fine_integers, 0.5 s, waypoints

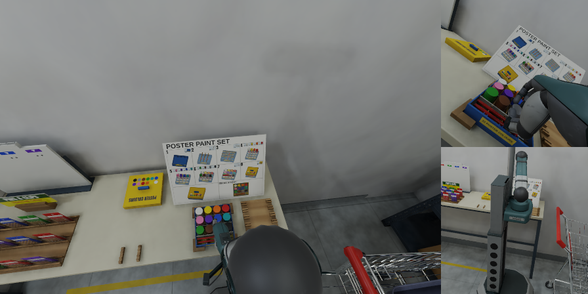R -49 429 61, -19 27 -94, -2 96 28, 6, tips 17 32 106, 18 62 108, 7 44 74. Base. Head 83 52. Camera -51 248 825, 8 62 -78, 99 -12 0
-4902,42943,6128,691,-29285,-4200,565,1718,3209,10619,1781,6194,10806,671,4355,7377,0,0,0,14484,8991

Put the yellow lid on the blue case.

-4876,42948,7617,671,-29298,-4070,616,1704,3202,10622,1845,6236,10818,669,4363,7397,22,0,14,14477,8990
